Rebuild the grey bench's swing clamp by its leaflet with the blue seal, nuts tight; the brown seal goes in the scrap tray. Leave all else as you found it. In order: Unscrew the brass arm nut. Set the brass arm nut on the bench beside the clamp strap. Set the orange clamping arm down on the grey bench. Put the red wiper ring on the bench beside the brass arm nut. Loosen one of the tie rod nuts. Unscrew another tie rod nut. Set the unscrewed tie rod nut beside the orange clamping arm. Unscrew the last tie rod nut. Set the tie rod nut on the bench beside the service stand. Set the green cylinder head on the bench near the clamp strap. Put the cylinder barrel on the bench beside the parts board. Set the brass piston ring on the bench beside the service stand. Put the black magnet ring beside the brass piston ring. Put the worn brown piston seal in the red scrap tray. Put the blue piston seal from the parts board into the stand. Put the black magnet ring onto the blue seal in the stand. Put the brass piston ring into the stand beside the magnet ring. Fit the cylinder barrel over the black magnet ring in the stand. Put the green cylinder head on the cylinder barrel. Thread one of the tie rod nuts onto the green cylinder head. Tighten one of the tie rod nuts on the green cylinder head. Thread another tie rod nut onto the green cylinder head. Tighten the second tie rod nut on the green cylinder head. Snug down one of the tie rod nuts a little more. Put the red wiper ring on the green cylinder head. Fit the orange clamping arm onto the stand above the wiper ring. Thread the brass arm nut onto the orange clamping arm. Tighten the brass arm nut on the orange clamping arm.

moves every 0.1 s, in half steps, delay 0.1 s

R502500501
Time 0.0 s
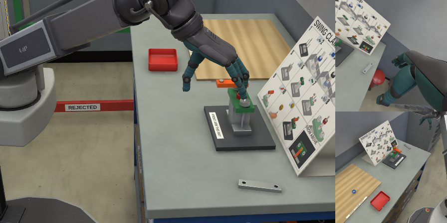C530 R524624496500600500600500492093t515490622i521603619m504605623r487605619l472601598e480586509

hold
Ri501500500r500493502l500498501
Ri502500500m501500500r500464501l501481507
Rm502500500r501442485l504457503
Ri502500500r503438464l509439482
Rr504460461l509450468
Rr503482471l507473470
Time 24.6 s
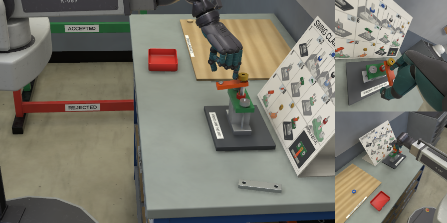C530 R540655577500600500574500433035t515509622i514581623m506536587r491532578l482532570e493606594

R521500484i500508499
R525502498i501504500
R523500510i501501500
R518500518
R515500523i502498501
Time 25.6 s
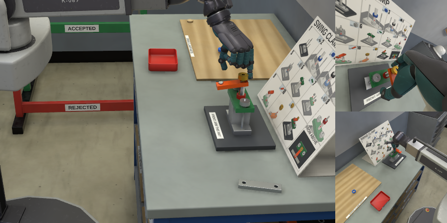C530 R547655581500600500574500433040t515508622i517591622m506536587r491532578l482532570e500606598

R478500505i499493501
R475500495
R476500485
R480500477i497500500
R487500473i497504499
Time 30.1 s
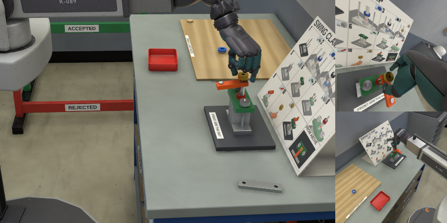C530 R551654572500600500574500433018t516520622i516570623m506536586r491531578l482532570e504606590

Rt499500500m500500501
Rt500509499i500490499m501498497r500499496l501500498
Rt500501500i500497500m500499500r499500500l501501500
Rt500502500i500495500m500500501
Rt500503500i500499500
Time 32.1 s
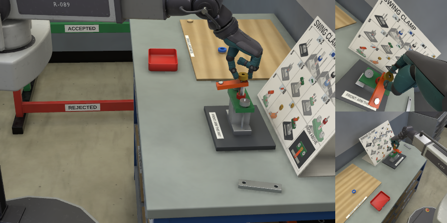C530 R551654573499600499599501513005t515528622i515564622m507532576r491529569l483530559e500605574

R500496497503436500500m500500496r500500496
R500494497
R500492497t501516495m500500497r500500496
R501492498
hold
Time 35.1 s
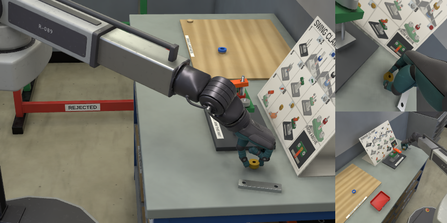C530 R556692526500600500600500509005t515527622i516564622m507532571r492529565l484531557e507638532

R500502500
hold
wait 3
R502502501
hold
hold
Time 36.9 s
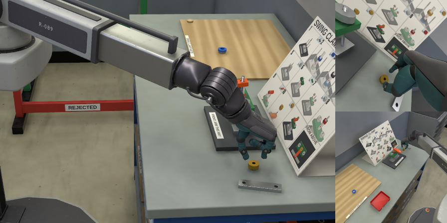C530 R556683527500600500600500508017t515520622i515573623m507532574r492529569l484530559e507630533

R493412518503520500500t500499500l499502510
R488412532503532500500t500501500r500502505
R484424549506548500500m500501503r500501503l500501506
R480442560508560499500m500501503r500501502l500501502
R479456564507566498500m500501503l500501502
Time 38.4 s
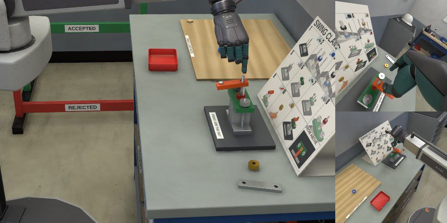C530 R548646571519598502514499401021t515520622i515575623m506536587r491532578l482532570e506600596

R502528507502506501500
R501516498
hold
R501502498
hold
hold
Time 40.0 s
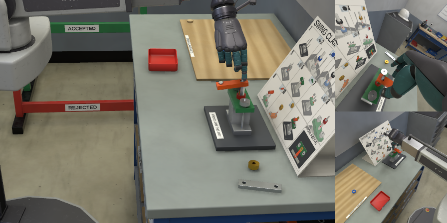C530 R548650572519598501508500400074t515497624i520598621m505575621r491532578l482532570e508604599

Rm502521500
hold
Rt500501500i500499501m500500499
R501506498t500505500i500496502m500494500
R501512496t500508500i500493502m500490500
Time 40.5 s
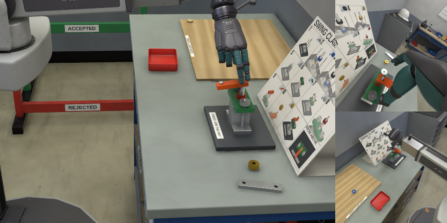C530 R548650572519598501508500400093t515491622i524603619m507604623r491532578l482532570e508604599

R501514496t500510500i500491503m500489500
R501514496t500511500i500489503m500489500
R500510497t500511500i500491502m500489500
R501508498t500511500i500491501m500489500
R501506498t500509500i500491500m500489500
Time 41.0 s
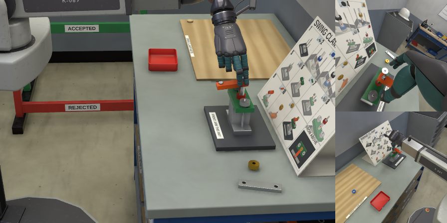C530 R548653572519598501508500400070t515505622i524590623m507589623r491532578l482532570e508607599

R501506498t500507500i500490500m500489500
R501512498t500505500i500490500m500495500
R501520498t500506500i500495500m500495500
R501522498t500506500i500495500m500497500
R501518498t500499500
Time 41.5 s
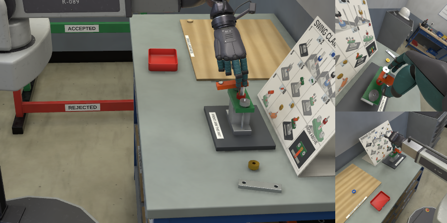C530 R548657572519598501508500400044t515517622i524576623m506575623r491532578l482532570e508610599

R500510500t501515496i499488498m499489497r500499497l501500498
Rt500498500i500499500m500499500r500500499l500500501
Rt500501500m500502500
Rt499497501r500500501l500500502
Ri501500500m500499500
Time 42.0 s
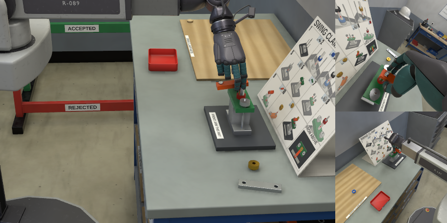C530 R548659572519598501508500400037t515521622i523572623m506572622r491532578l482532570e508611599

Rt500504500i500495500m500494500
Rt500507500i500492500m500490500
Rt500510500i500490499m500490500
Rt500511500i500495500m500496500
Rt500503500i500496499m500501500
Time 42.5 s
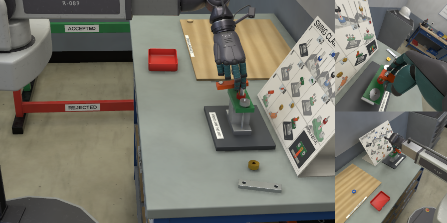C530 R548659572519598501508500400023t515527622i524565623m506564623r491532579l482532571e508611599

Ri499500500m500498499r500500499
Rt501509497i499496499m500493498r500499496l501500498
Rt502516494i499493498m499490496l502499496
Rt502518493i499492498m499490496r500499496
Rt502518493i499491498m499489496r500499496l502499496
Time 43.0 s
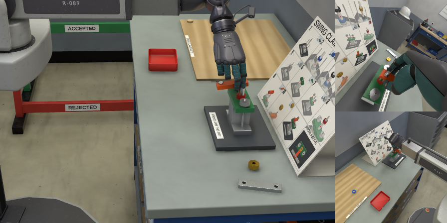C530 R548659572519598501508500400020t515528622i524563623m506563623r491531576l482532569e508611599

Rt502518494r500499496l501499496
Rr500499496l501499496
Rr500499496l501499496
Rm500490496r500499496l501500496
hold
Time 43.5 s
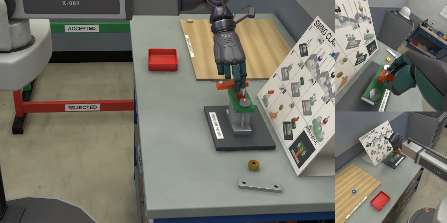C530 R548659572519598501508500400019t515529622i524563623m506563623r492530572l483530562e508611599

Rr500499496
R504500498500502506500r500499496l500501498
R504498498500502513500
R506498500500500516500i499492498r500500496
R506496500498500514500
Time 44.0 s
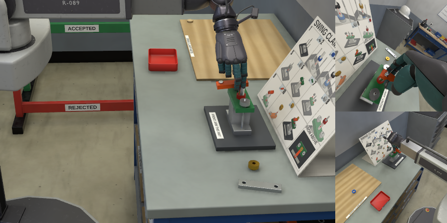C530 R548659572513599501508500400019t515529622i524563623m506563623r492528567l483531557e511611599

R504490498499500510500
R503482497
R501474498
R501468498
R501454498
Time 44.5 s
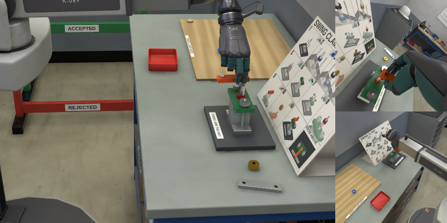C530 R549654572507600501508500400019t515529622i524563623m506563623r492528565l483531557e515607599

R500440497
R491446498500502500500
R481460494500504500500
R461490490500508500500
R441520486500514500500
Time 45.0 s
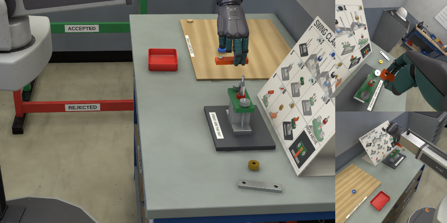C530 R545641571507600500505500400019t515529622i524563623m506563623r492528565l483531557e513596599

R426540484500518500500
R416548484499520502500
R419558483500518503500
R431570485502516501500
R445582487500514500500
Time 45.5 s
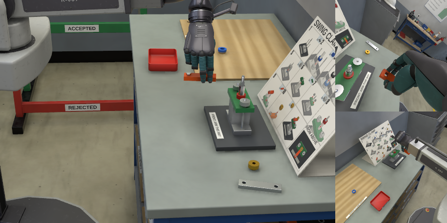C530 R524655567507600499489500401019t515529622i524563623m506563623r492528565l483531557e497605597

R461592490499510502500
R480598493500506503500
R493600496
R498590499
R500580500
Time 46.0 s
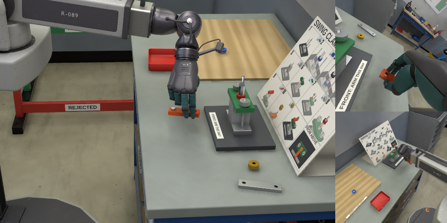C530 R517681565507600499482500402019t515529622i524563623m506563623r492528565l483531557e490626595

R500556500
R501534498
R501520498
R501514498
hold
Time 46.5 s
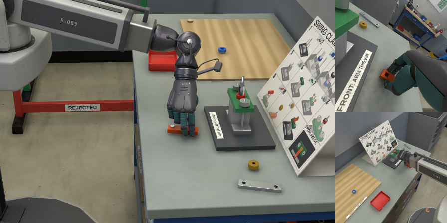C530 R516693565507600499482500402019t515529622i524563623m506562623r492528565l483531557e490638595

hold
Rt500515495i499494498m499492497
R500506500t500506498i500498499m500497499r500500499
Rt500499500i500501500m500501500r500500499
R500504500r499500500
R501494498i500501500m500502500r499500500
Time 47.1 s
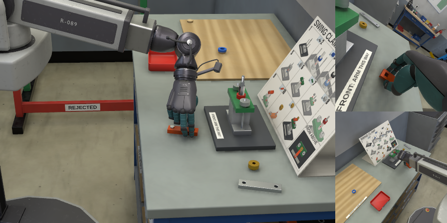C530 R516693565507600498482500402021t515527622i524564622m507563622r492528565l483531557e490638595

R501482498t500499500i500501500r500500499
R501472498t500498500i500503500m500503500r500500499
R501462498t500494499i500507500m500508500r500500503l500500502
R503446500t500495500i500507500r500501505l500499506
R504430501500496500500t500497500m500506500r500501505l499501507
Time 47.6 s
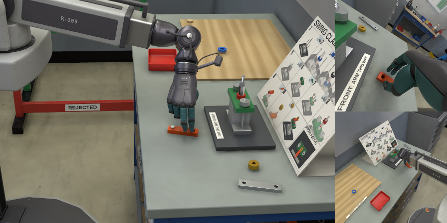C530 R516687565507600499482500402028t515524622i524567623m507567623r492528566l483531557e490633595

R510414501500488500500i500503500l500500507
R516404500500478500500r500501503l500502508
R526404504499462502500t500501500r500501503l500501506
R534410506500448503500r500501503l500501505
R543426505500438503500r499501503
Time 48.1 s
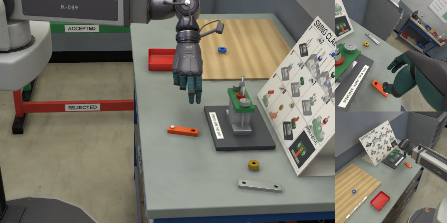C530 R521661566506600500505500400036t515522622i524573623m507573623r492530575l482532568e488610595

R546444505499432502500r499501503l500501502
R547460506499432502500
R549472508499432502500
R549480508499430502500
R547484506498430499500
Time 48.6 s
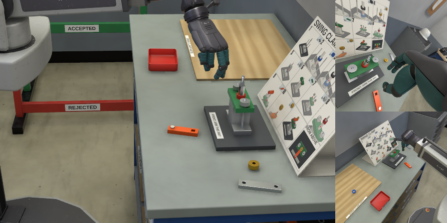C530 R533648569502600502564501423036t515522622i524573623m507573623r491531578l481532570e488601589

R547486506498428499500
R549486508500430500500
R549486508500430500500
R547490506498432499500
R539506504498442499500
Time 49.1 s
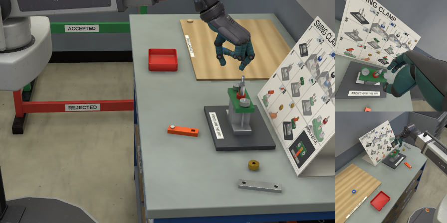C530 R544644571499600501596501473036t515522622i524573623m507573623r491531578l481532570e493598579

R530522505498456499500
R519530503501474498500
R508528499501490498500
R501518498
hold
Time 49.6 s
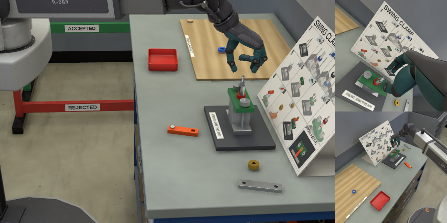C530 R551650572500600500600500508036t515522622i524573623m507573623r491531578l481532570e500602572

hold
hold
R504512501
R506528502
R503546503
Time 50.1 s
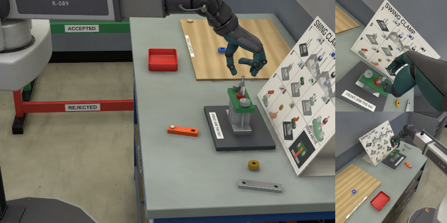C530 R551652573500600500600500508036t515522622i524573623m507573623r491531578l481532570e500603573

R502560501
R501558498
R501550498
R500536500
R500522500
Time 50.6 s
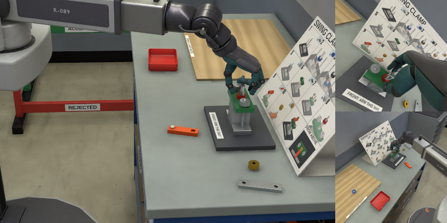C530 R552667573500600500600500508036t515522622i524573623m507573623r491531578l481532570e500616573

R500512500
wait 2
Rt500501500m500499500
Rt500505500i500497500m500496500
Rt500508500i500493500m500492500
Rt500499500i500490500m500490500
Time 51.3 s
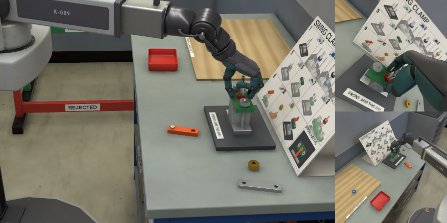C530 R551668573500600500600500508034t515523622i524572623m507571623r491531578l481532570e500618573

Rt500499500i500490500m500501500
Rt500505499i499500500m500497499
Rt501512498i499502500m499495498r500499497l501500499
Rt501517496i499501499m499491497r500499496l502499496
Rt501518495i499497499
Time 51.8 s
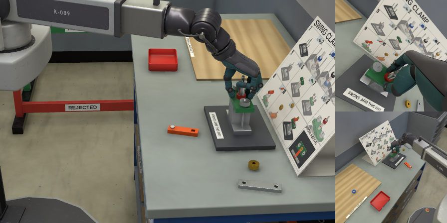C530 R551668573500600500600500508030t515523623i523565623m506571624r491531577l482532570e500618573

Rr500499496l502499496
Rr500499496l502499496
Rr500499496
Rr500499496l501499496
Rr500499496l501499496
R504500498
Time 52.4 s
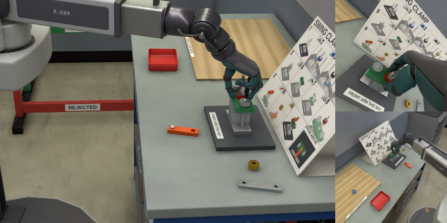C530 R551668573500600500600500508028t515524622i523563622m506571624r491529572l484530562e500618573

R504492498r500499496l500500498
R503484497
R501474498t501513496i500497499m500492498r500500496l500501499
R503466500t501513496i500495499r500500496l500501499
R504452498
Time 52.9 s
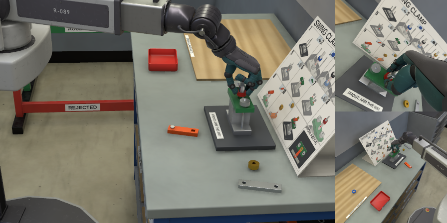C530 R551664573500600500600500508018t516531621i523563622m506564622r492528567l483530558e500613573

R504438498r500500497l500501499
R503434500r500500497
R501434498t500513496i499494498m500493498
R500440494
R499452489l501500501
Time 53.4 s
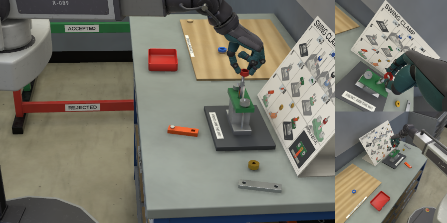C530 R552647573501600500600499508017t515532621i523563622m506565622r492528564l483531556e500598573

R494482476502504501500
R488512458502506501500
R484538442500508500500
R481556431499512502500
R479562426500512500500
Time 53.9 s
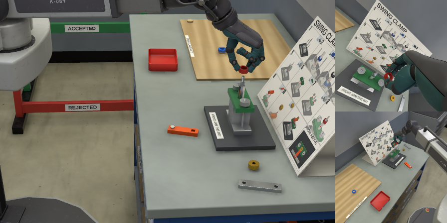C530 R549646564500600500600500504017t515532621i523563622m506565623r492528564l483531556e498600566

R477564425500512500500
R477564422499512502500
R479562424497512500500t502512496m500492497
R477562425498512499500
R477564425500512500500
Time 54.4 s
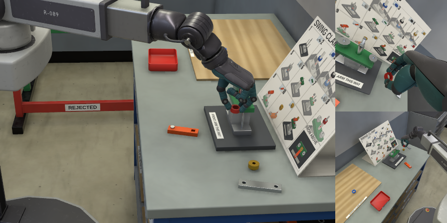C530 R542666541500600500600500491017t515532621i523563622m506564623r492528564l483531556e491617549

R481572433499512502500
R484578444499510502500
R489576461
R494572479497502500500
R499552492497502500500
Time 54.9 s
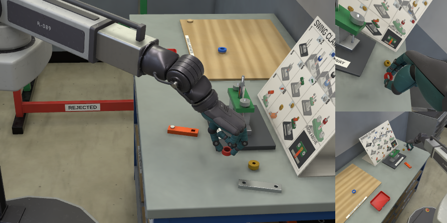C530 R538686526500600501599500483017t516532621i523563622m506564622r492528564l483531556e489634539

R500530497
R500520500
R502514501
R502508501
hold
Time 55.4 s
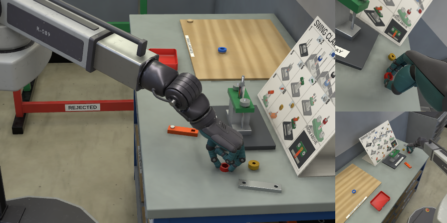C530 R537693525500600500598500482017t516531621i523563622m506564622r492528564l483531556e489639539

hold
Rt500506499i499497500m500496499r500500499
Rt500499500i500499500m500499500r500499500l500499500
Ri500501500m500501500r499500500l499500500
R501502498r500500499l500501500
R501494498t500499500i500501500m500501500r500501500l500501500
R500482500i500502500m500502500l501500500
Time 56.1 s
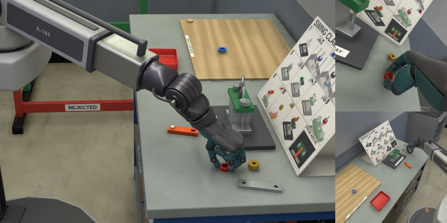C530 R537693525500600500598500482021t516529621i524564622m506565622r492528564l483531556e489638539

R502468501t500495500i500506500m500506500l501500501
R503456500t500493500i500508500m500507500r500500503l500500507
R501436498r500499506l500499508
R500418500t499497500r500502509l499500506
R503408503l500501508
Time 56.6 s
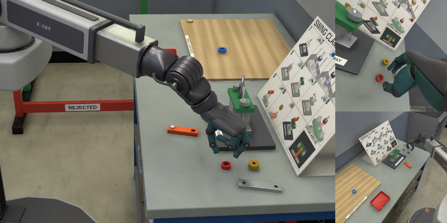C530 R537680525500600500598500482034t516523621i524572622m506572623r492528570l483531562e488629539

R506404508500502500500r500501504
R512408523497508500500r499501504l500501506
R519416540494514500500l500501502
R529432559490520502500l500501502
R535446572487526502500l500501502
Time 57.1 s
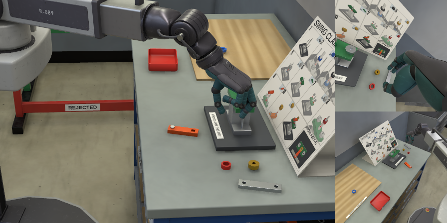C530 R540655532500600496597500474035t515522621i524573622m506573623r491531577l482532569e490608546

R539458584485528503500
R537468589485530505500
R531470593485532505500
R526470593485530505500
R520470594486530507500
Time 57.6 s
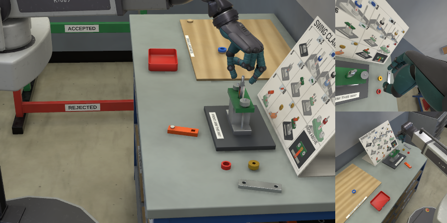C530 R549644555493598483585497448035t515523621i524573622m506573623r491531578l482533570e501599576

R514472594488530508500
R511486591488528508500
R508506583489526509500
R506536563492522509500
R505564544496514507500
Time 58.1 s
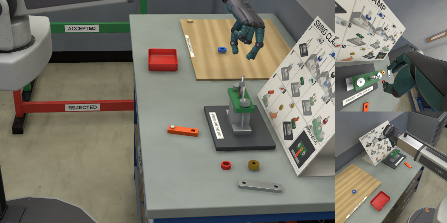C530 R551643581480594474567494426035t515523621i524573622m506573623r491531578l482533570e515599610

R503576521499506504500
R500574506
R500556500
R501536498
R501516498
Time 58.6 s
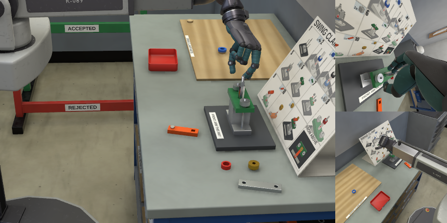C530 R551660584477594474565495424035t515523621i524573622m506573623r491531578l482533570e517613613

R501504498
hold
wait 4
R501498496
hold
R501500498
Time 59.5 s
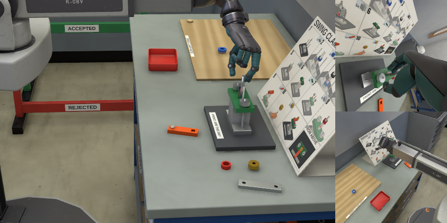C530 R551660584477594474565495424035t515523621i524573622m506573623r491531578l482533570e517613613

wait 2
R500510497t500498500i500501500m500501500
R500520497500502500500
R500526497
R500528497
R500526497
